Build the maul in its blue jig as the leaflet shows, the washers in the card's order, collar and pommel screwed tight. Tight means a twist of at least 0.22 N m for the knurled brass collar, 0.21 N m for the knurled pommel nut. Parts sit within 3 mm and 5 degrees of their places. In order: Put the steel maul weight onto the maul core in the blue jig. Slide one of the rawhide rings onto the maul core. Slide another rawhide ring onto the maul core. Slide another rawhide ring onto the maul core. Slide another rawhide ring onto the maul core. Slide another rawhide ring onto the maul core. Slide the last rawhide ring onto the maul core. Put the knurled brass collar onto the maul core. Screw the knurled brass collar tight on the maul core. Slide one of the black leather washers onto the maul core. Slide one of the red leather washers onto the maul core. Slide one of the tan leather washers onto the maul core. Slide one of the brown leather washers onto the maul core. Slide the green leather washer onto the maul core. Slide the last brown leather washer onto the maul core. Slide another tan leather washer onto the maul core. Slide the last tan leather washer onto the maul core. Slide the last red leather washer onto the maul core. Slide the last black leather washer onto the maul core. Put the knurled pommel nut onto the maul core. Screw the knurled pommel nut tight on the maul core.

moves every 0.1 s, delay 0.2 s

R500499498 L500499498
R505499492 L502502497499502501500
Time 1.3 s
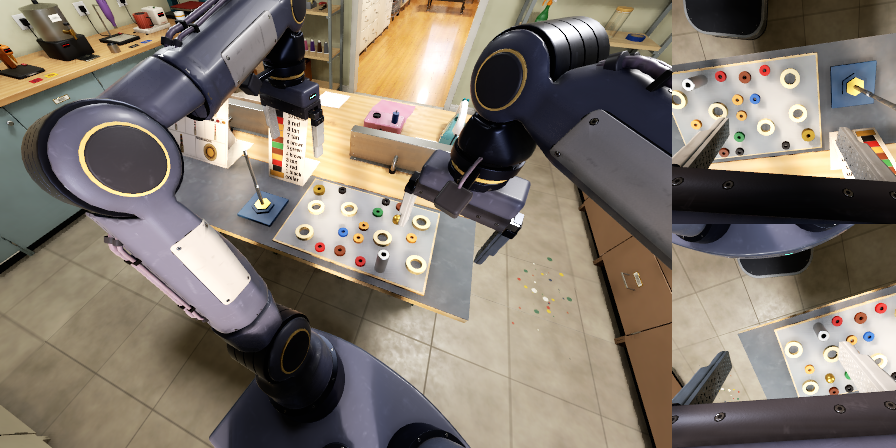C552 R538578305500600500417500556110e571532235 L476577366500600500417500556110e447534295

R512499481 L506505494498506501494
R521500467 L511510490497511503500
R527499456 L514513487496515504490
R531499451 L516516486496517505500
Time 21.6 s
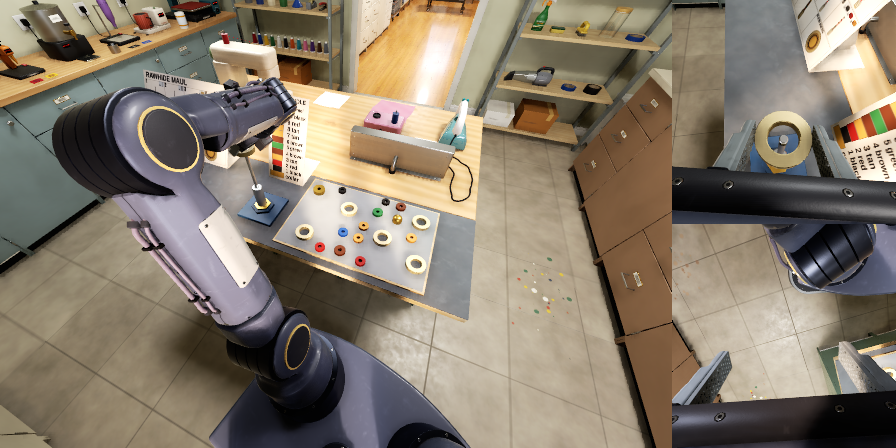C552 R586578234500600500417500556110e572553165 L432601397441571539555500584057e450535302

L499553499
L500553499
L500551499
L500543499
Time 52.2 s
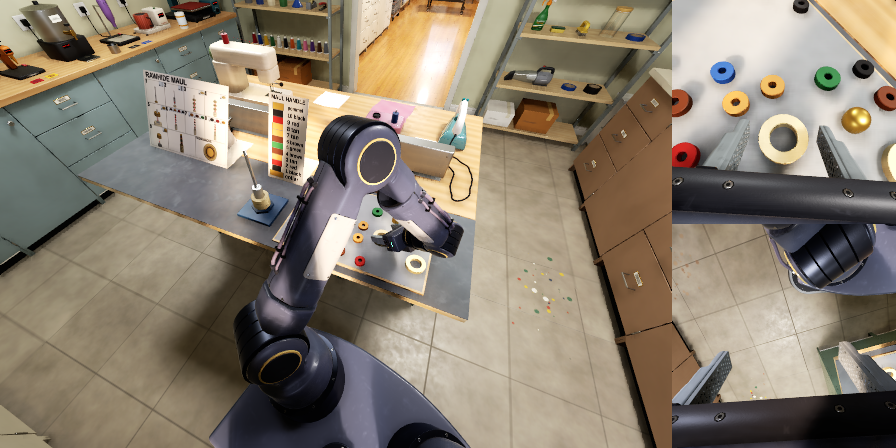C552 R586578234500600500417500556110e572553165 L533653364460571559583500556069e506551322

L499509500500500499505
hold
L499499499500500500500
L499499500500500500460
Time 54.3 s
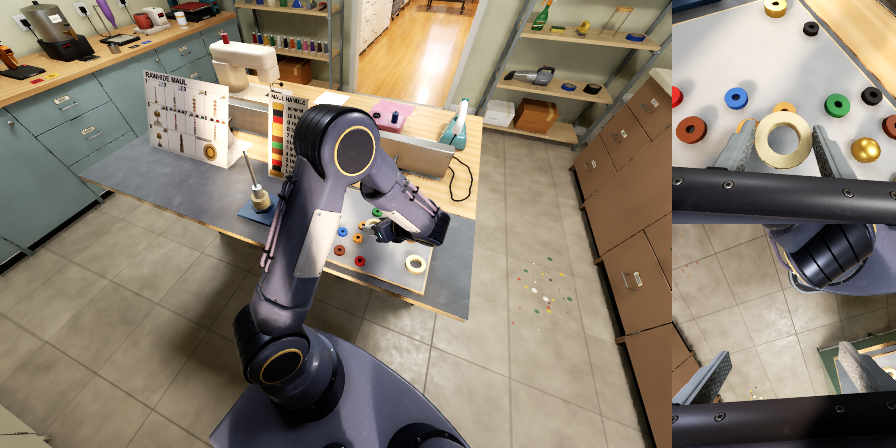C552 R586578234500600500417500556110e572553165 L524645368459571558581500558057e498547322

L452471516500494500500
L454473514500495501500
L454472514500495501500
L453472515500495500500
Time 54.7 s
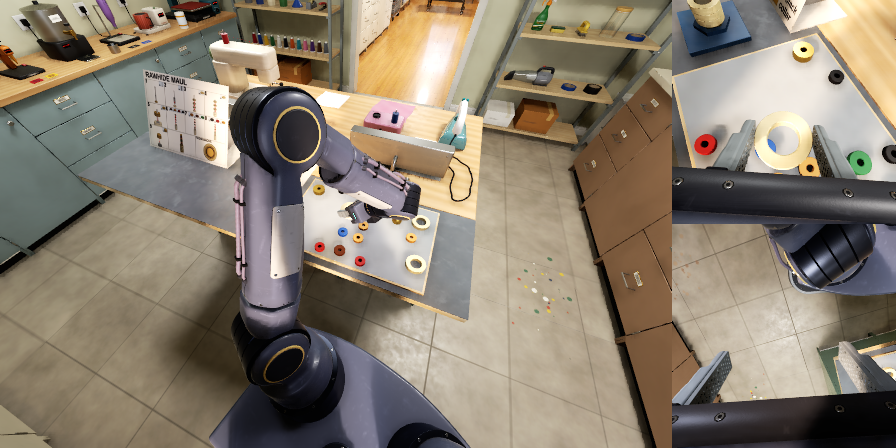C552 R586578234500600500417500556110e572553165 L505634374455571554577500564057e481540318

L454472515501494500500
L453472515501494500500
L454472515500495500500
L454472515500495500500
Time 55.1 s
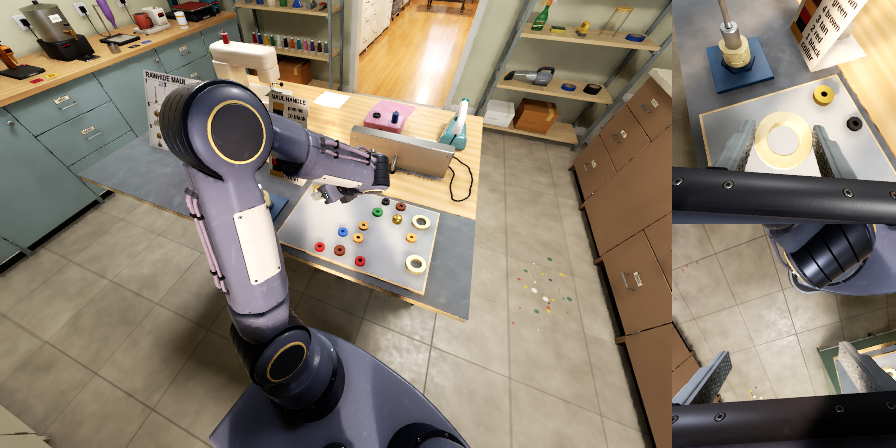C552 R586578234500600500417500556110e572553165 L483621381450571550571500571057e463536309

L455472515500494501500
L454472515500494501500
L455473515501495500500
L455473514501495500500
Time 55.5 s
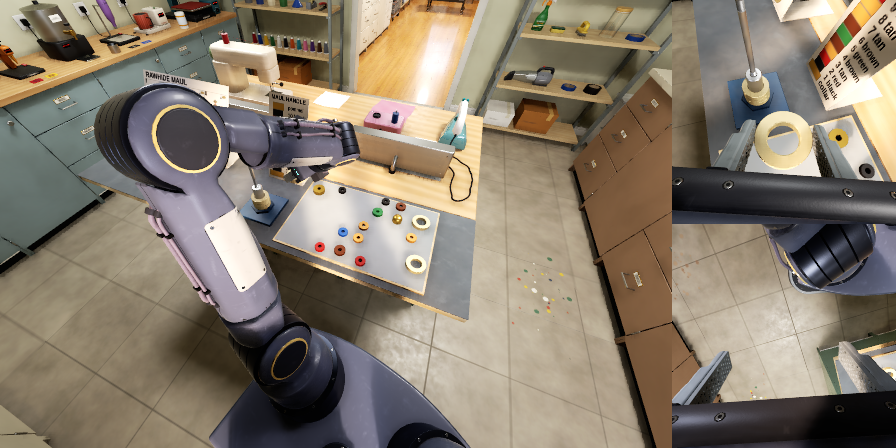C552 R586578234500600500417500556110e572553165 L467611386447571546566501575057e456535304

L454473514500495500500
L454477515500494500500
L453483516501494500500
L459492513501495501500
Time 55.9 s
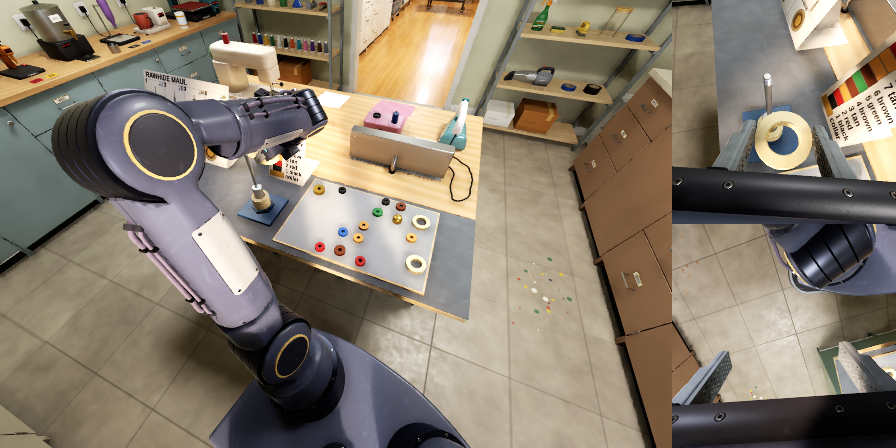C552 R586578234500600500417500556110e572553165 L448600392444571542560500580057e451534300

L468498510500497501500
L483501505
hold
hold
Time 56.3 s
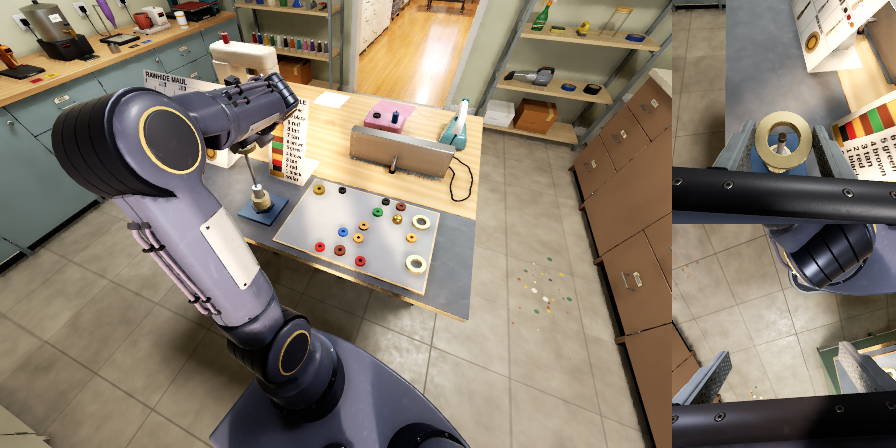C552 R586578234500600500417500556110e572553165 L432597397441571538555500584057e451535301

L500499499
hold
L500501500
L500502500
L500506500
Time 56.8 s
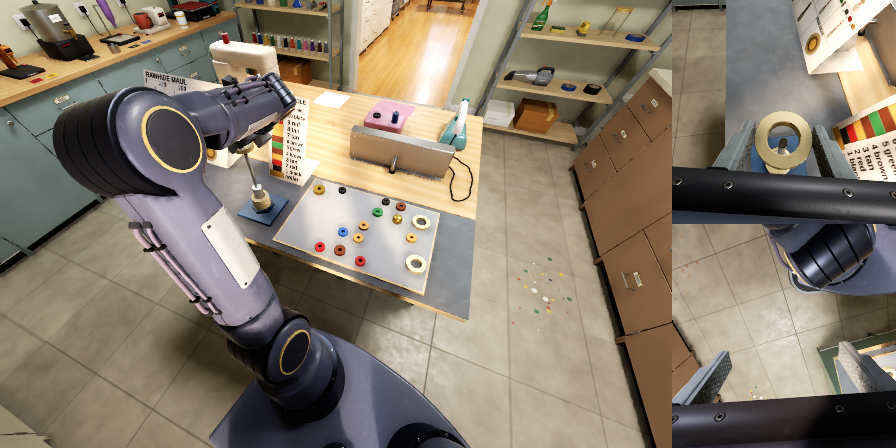C552 R586578234500600500417500556110e572553165 L432598397441570539555500584057e451535301

L500511499
L500521499
L500529499
L500540500
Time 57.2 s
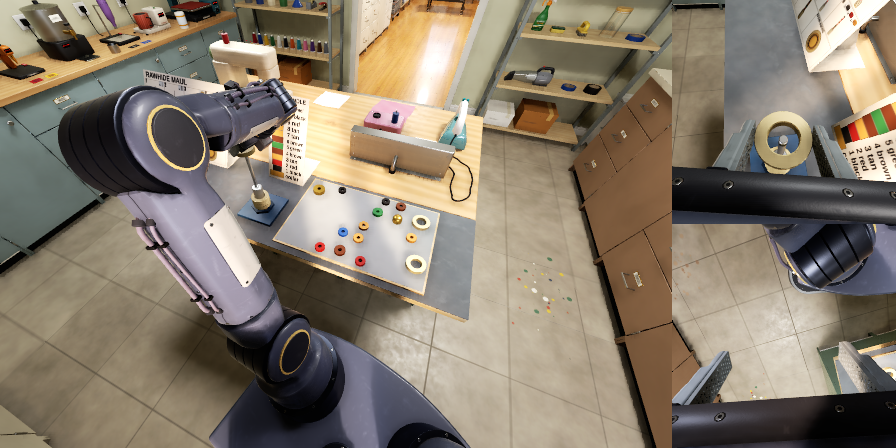C552 R586578234500600500417500556110e572553165 L432601397441570539555500584057e451535302

L500546500501500499500
L500549499
L500548498
L501540499500500500500
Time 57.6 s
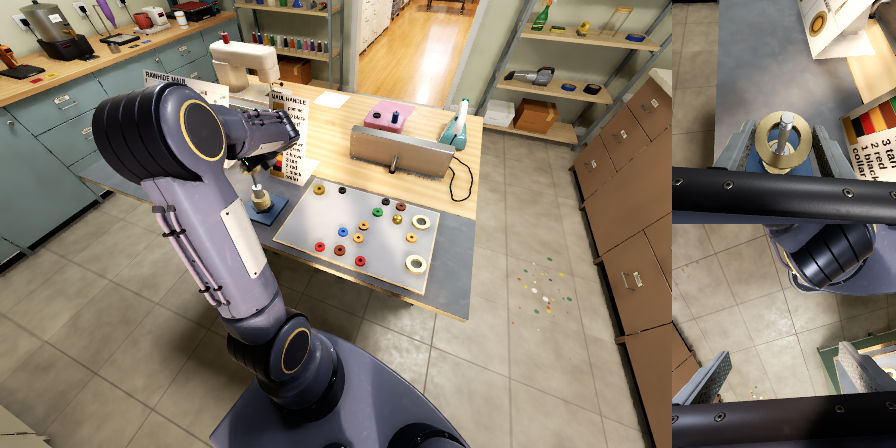C552 R586578234500600500417500556110e572553165 L432618397441571539555499584057e454536307

L500532499
L499527499
L500526499
L501523499
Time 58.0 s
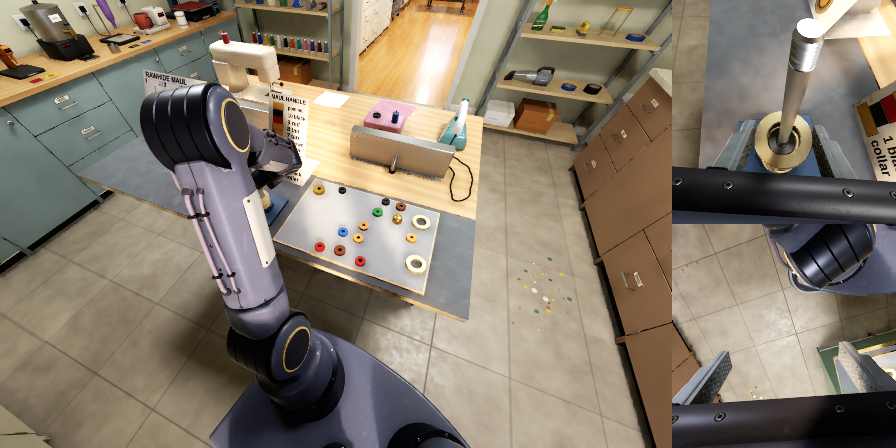C552 R586578234500600500417500556110e572553165 L432634397441570539554500584057e458540316

L500518499500500500514
L500510499500500500512
hold
hold
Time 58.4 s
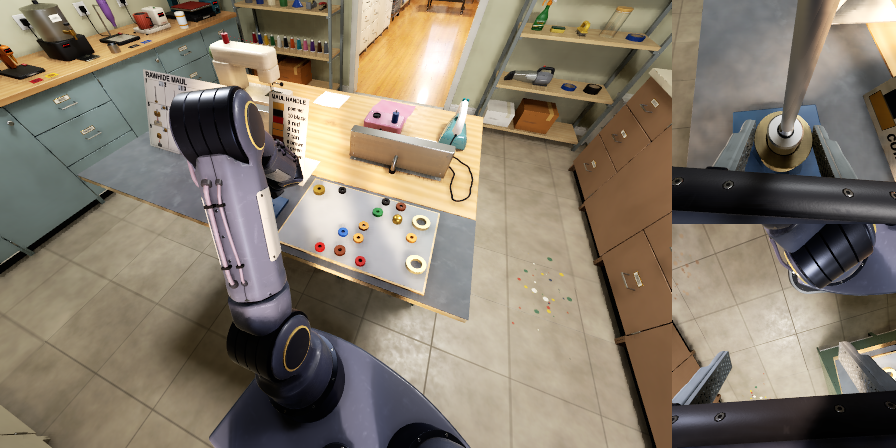C552 R586578234500600500417500556110e572553165 L432643397440570539554500584057e461543323

hold
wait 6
L501499499
hold
hold
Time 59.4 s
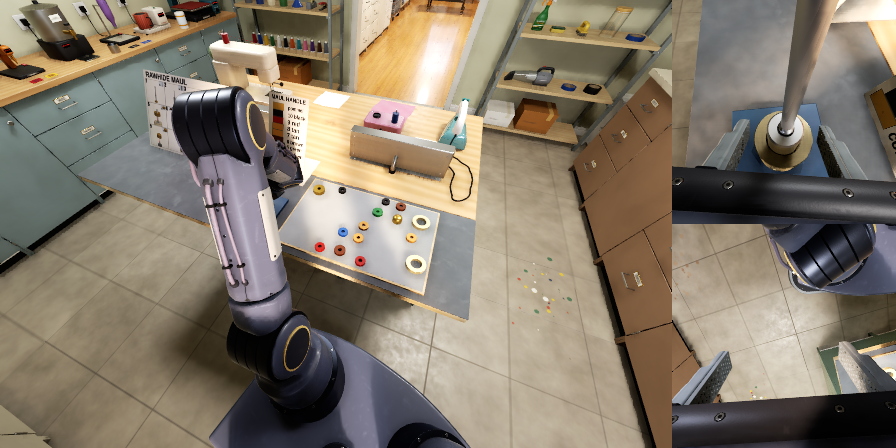C552 R586578234500600500417500556110e572553165 L432643397441570539555500584069e461543323

hold
L509499493
L521498485
L534497479500502500500
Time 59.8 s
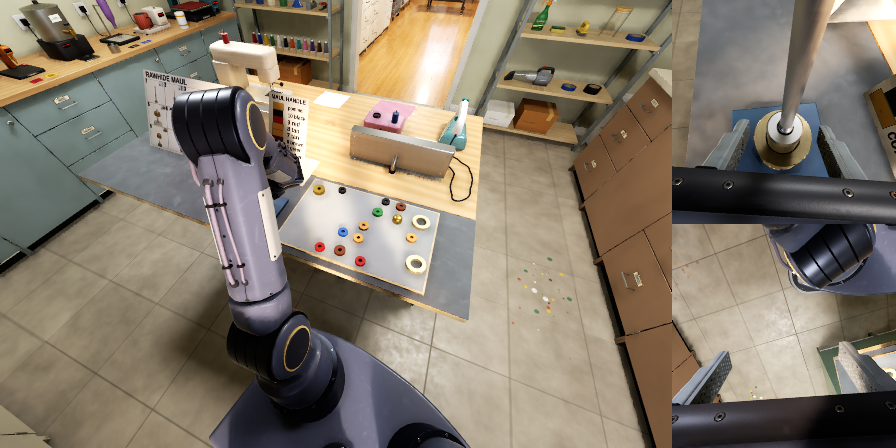C552 R586578234500600500417500556110e572553165 L433643397441570539554500584069e462543323

L543498476500504500500
L549500475500506500500
L549501475500506500500
L550502475500506500500
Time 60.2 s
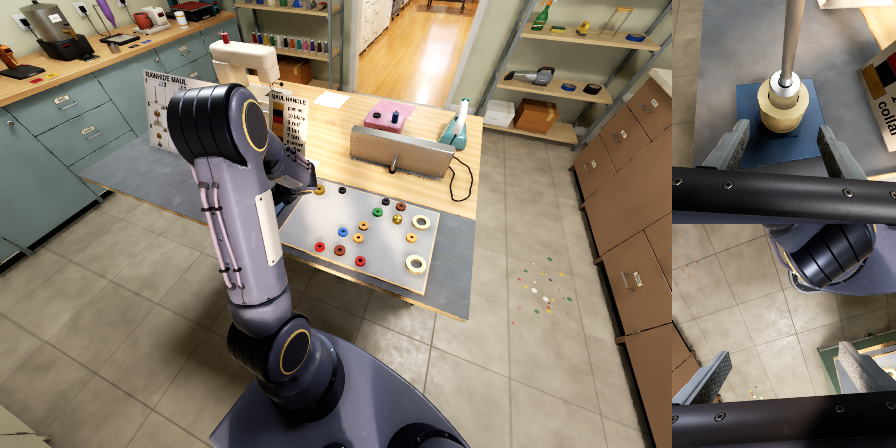C552 R586578234500600500417500556110e572553165 L445643390442570541557500582069e463541319

L550502475499506500500
L549502476499506500500
L550502476500507500500
L550503475500507499500
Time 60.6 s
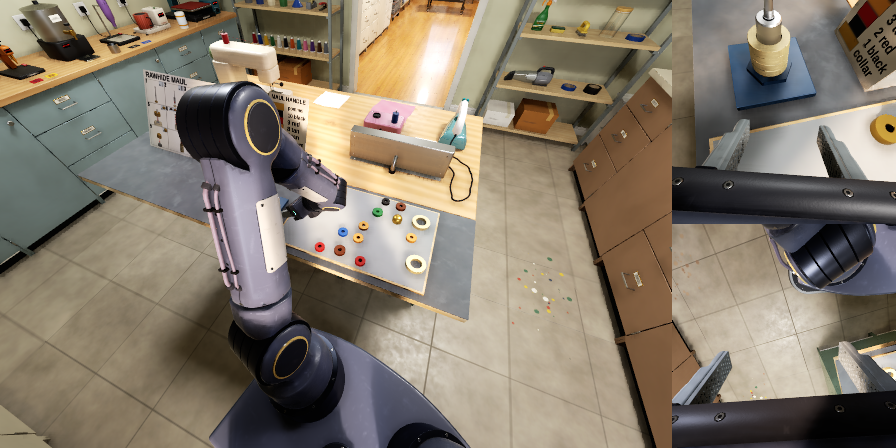C552 R586578234500600500417500556110e572553165 L466643380445570546564500577069e468539317

L549502475500507499500
L550502475499506500500
L549502476500506500500
L549502476500506500500
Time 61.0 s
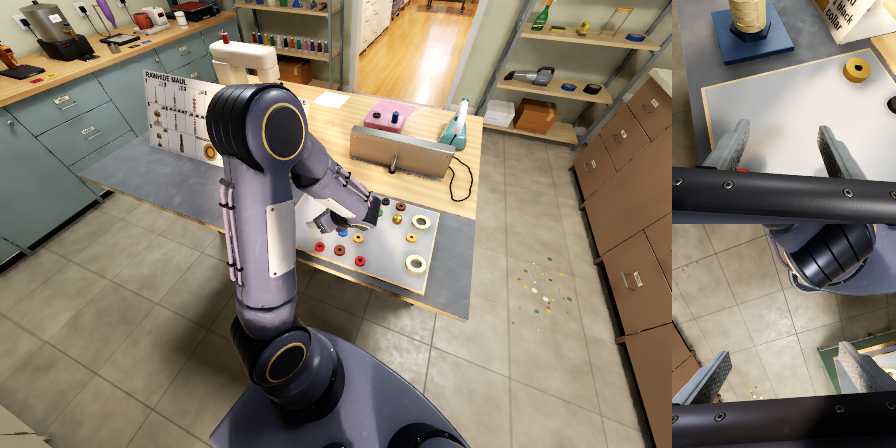C552 R586578234500600500417500556110e572553165 L487644370451571551571499570069e477539317

L549502476500507500500
L550502475499507500500
L549502476500506500500
L548502476500506499500
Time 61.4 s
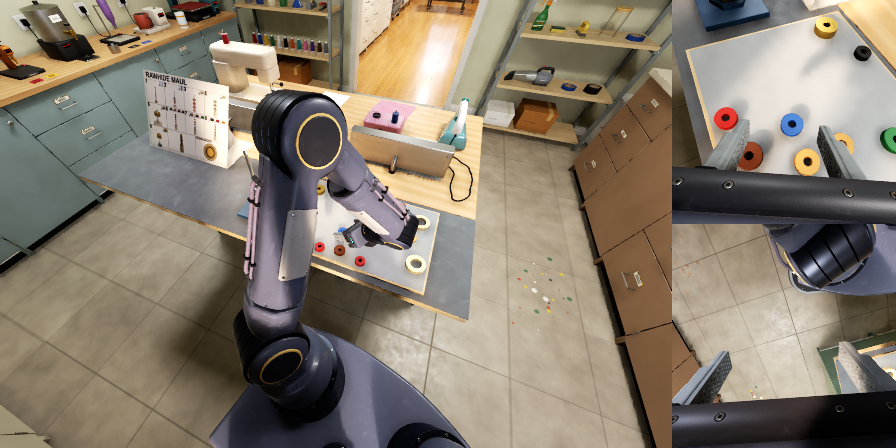C552 R586578234500600500417500556110e572553165 L508645360455570555577500563069e489541317

L550502475500507499500
L549501475500507500500
L550502475500507500500
L550502475500507500500
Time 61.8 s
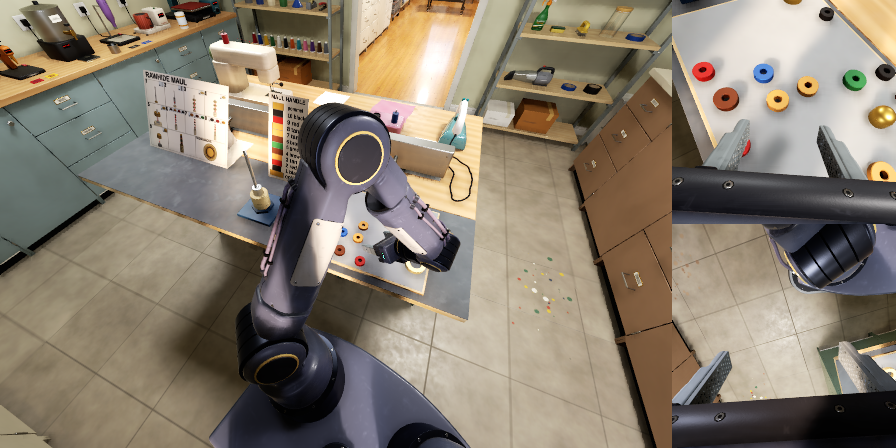C552 R586578234500600500417500556110e572553165 L529646351461571559583499556069e502544314

L548502476500506499500
L540501480500506499500e524513493
L530501485
L516501492499502500500
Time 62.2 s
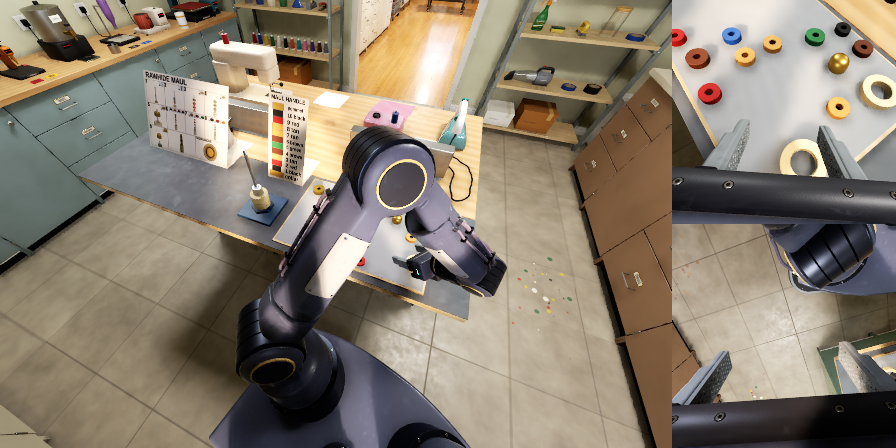C552 R586578234500600500417500556110e572553165 L549647341466570562588500548069e515550310

hold
L499499500
L498499500
hold
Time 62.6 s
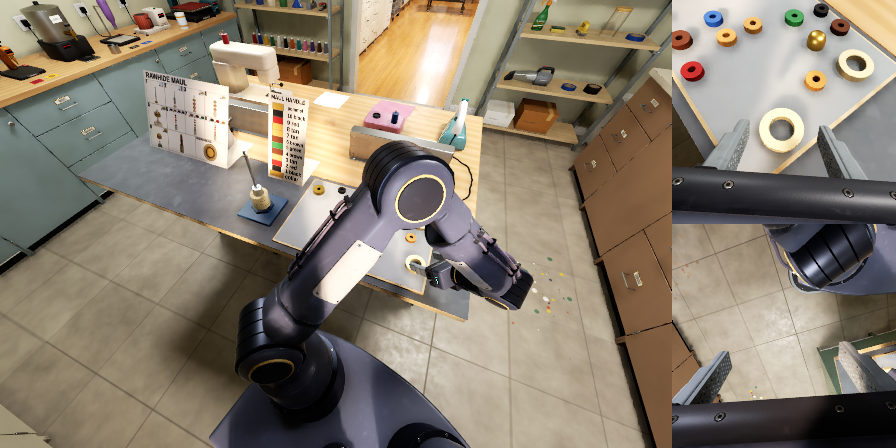C552 R586578234500600500417500556110e571553165 L558648337468571563589500545069e520553309

hold
hold
L498500500
hold
L498499500
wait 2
L496505505501501500500
L494511510
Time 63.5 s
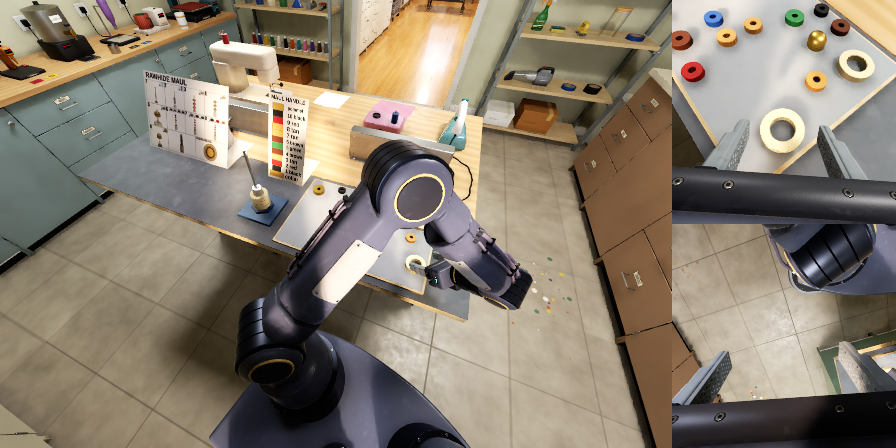C552 R586578234500600500417500556110e572553165 L558648337468571563589500545069e519553309

L492516512
L492518511500500499495
L495518507
L497516503
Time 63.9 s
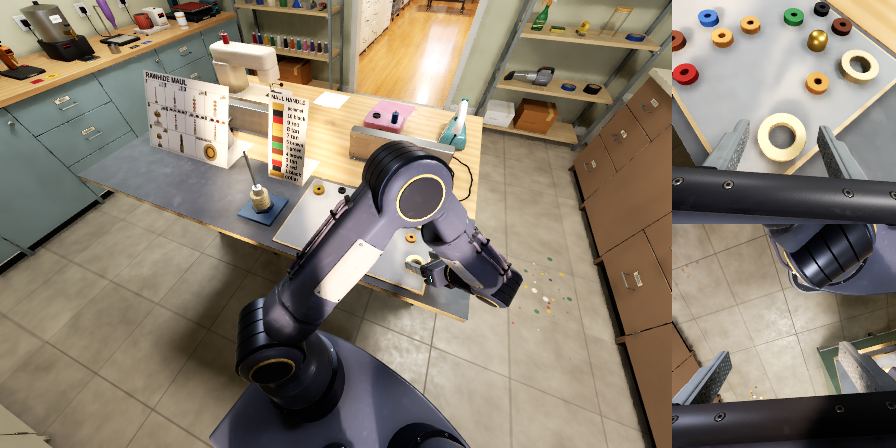C552 R586578234500600500417500556110e572553165 L556652340469570564590500544069e520554310

L499510500
L499503500500501500500
L499499500
L498499500500500500460
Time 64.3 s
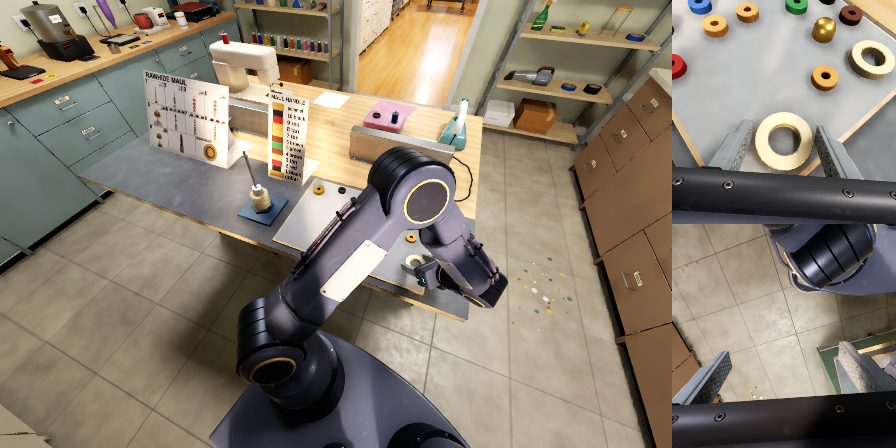C552 R586578234500600500417500556110e571553165 L555658342469570564590499544064e523557312

L498499500500500500460
L499499500500500500490
L499499500500500500490
L499499499500500500490
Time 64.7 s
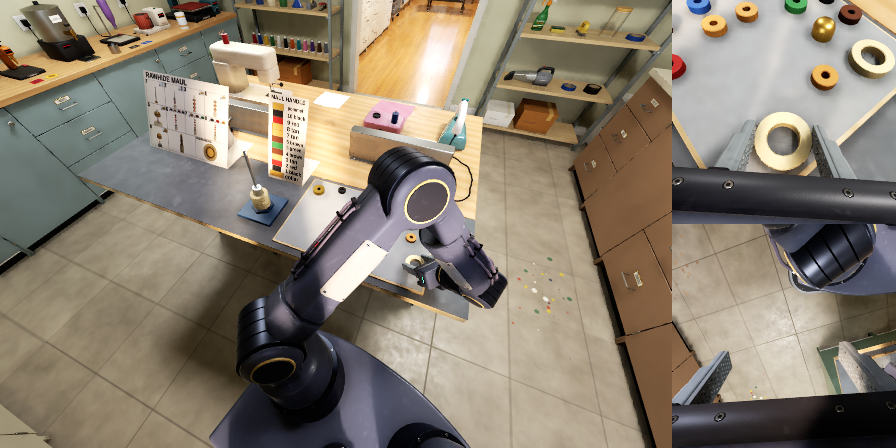C552 R586578234500600500417500556110e571553165 L555658342470570564590500543056e523557312

hold
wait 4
L497488501
L493476503500499500500
L479469509500497500500
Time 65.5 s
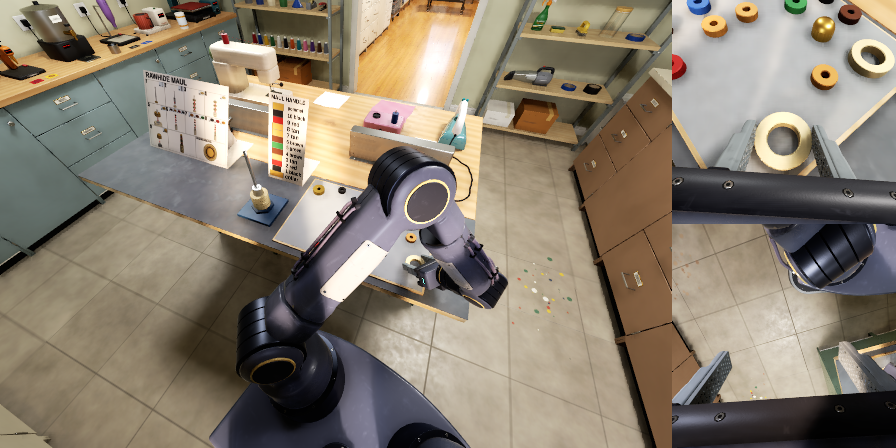C552 R586578234500600500417500556110e572553165 L555658342469570564590500543055e523557311

L464471516500495500500
L456474520500494500500
L453476521500494500500
L452477522500494500500
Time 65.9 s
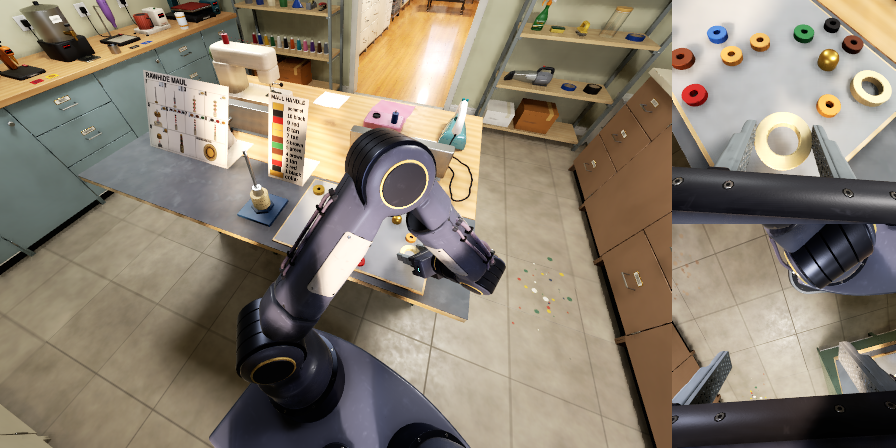C552 R586578234500600500417500556110e571553165 L547647345467570563589499546055e512549312

L451477522500494500500
L452477521500494500500
L453477521500494500500
L453477522500494501500
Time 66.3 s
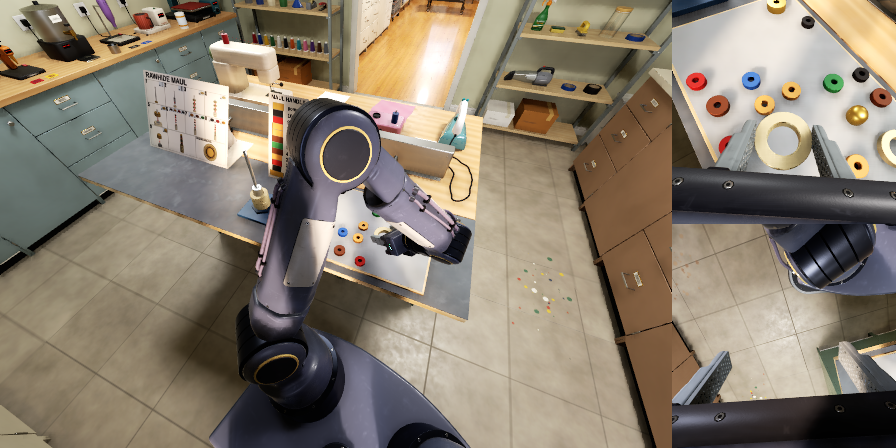C552 R586578234500600500417500556110e572553165 L528638354462571560584499554055e494541313

L452477522500494501500
L452477521501494500500
L452477521501494500500
L453477521500493500500
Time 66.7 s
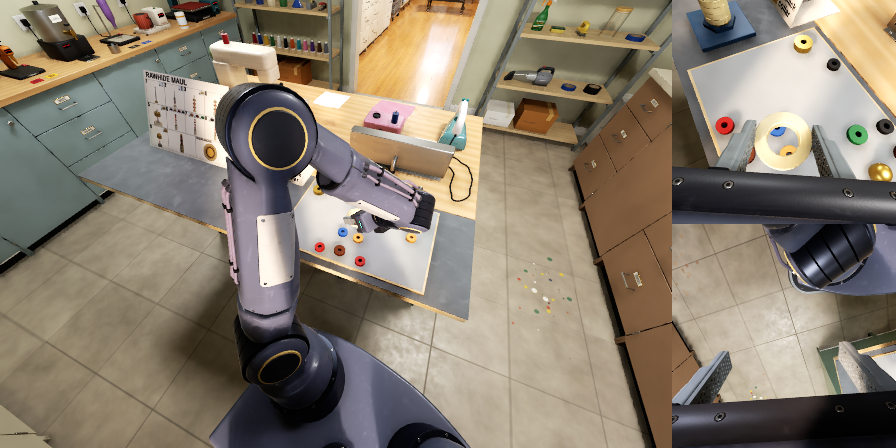C552 R586578234500600500417500556110e572553165 L509628363457571556580500560055e477536311

L454477521500494500500
L453476522500494500500
L453477521501494500500
L452477522501494501500
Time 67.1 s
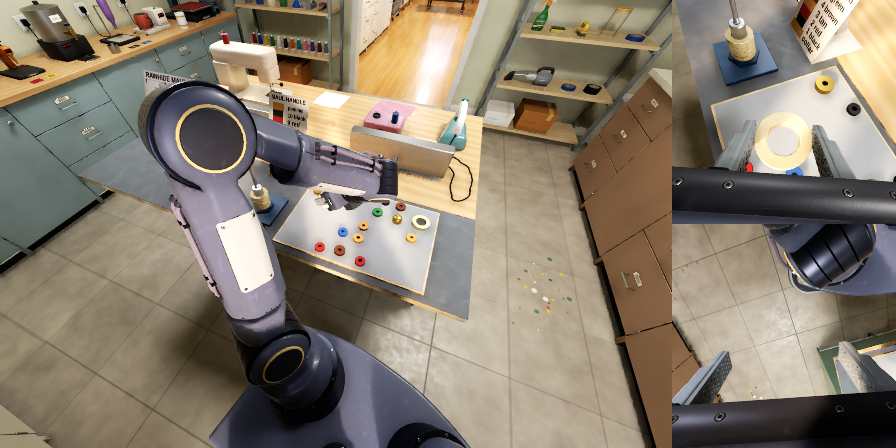C552 R586578234500600500417500556110e572553165 L489619372453571552574500567055e462534305

L453477521500494501500
L452477522500494500500
L453477521501494500500
L452477522501494500500
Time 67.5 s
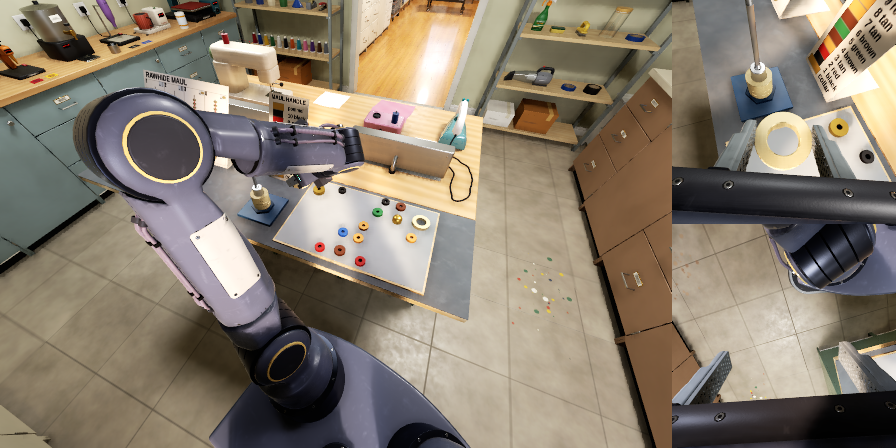C552 R586578234500600500417500556110e572553165 L469610380448571548568500573055e453534300

L453477521500494500500
L453481522500494500500
L453486522501494501500
L459494519501495501500
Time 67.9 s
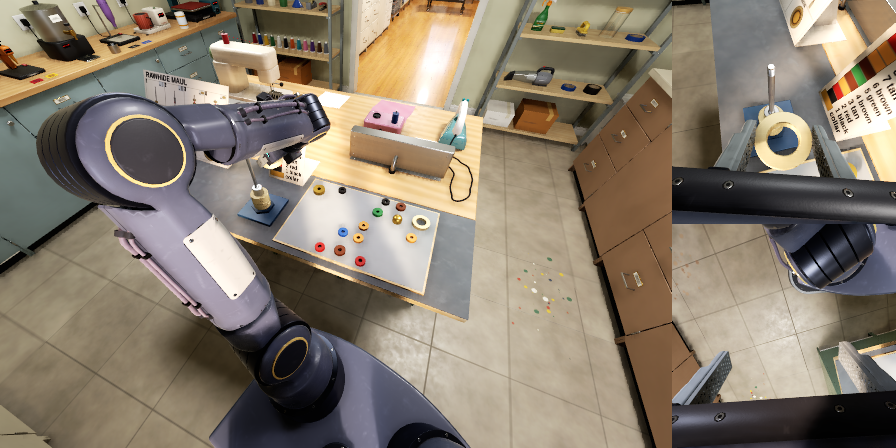C552 R586578234500600500417500556110e572553165 L450601389445571543561499579055e449534297

L469499514500496500500
L483500507500498500500
L494500502
hold
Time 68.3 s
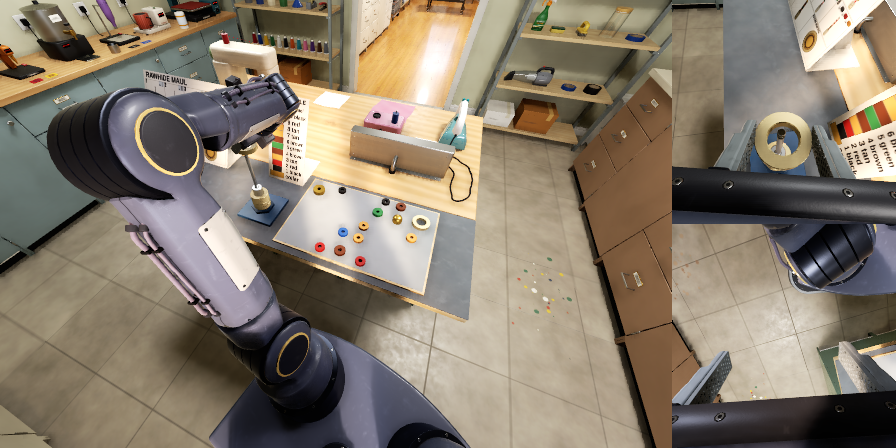C552 R586578234500600500417500556110e572553165 L433597397441571539555500583055e451535300

hold
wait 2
L501499499
L502499499
hold
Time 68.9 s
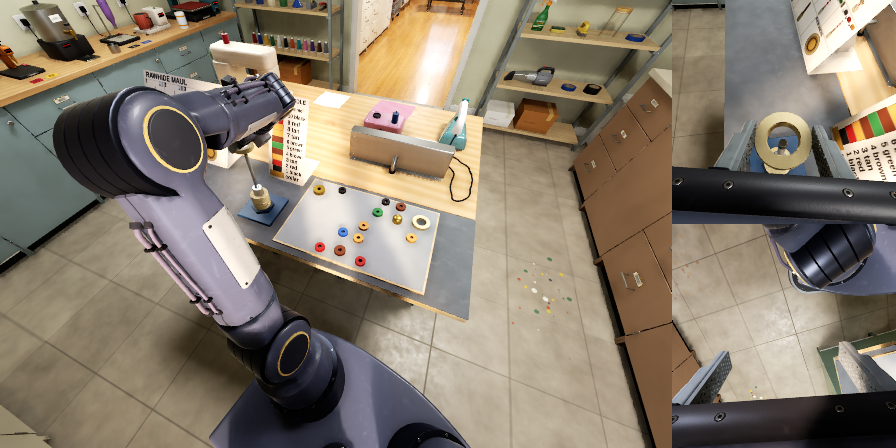C552 R586578234500600500417500556110e572553165 L432598397441571539555500584055e451535301

hold
hold
L499501500
L499503500
L499508499
